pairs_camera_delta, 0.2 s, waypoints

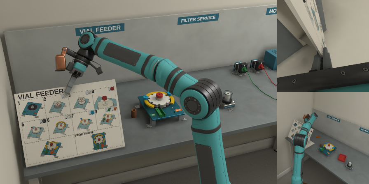R -297 -6 1438, -42 90 -12, 30 1 -96, 3. Camera 1012, 2 -85 -53

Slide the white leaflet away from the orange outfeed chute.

position x=+0 y=+2 z=-2 rotation rx=-0.3 ry=+0.0 rz=-0.1 grip=-3
